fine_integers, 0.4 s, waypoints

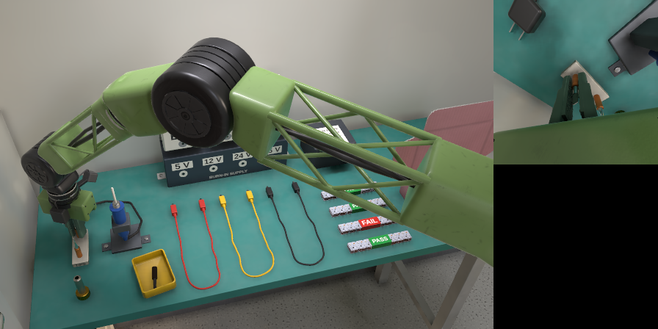R 1116 7 16, 0 0 -100, -98 -20 0, 11. Base. Camera 431 522 931, 32 -67 -67, -90 -43 0
111572,702,1570,24308,-19898,44,1125,0,0,0

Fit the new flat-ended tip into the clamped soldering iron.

111576,706,2054,24312,-19904,59,0,9,-21,4
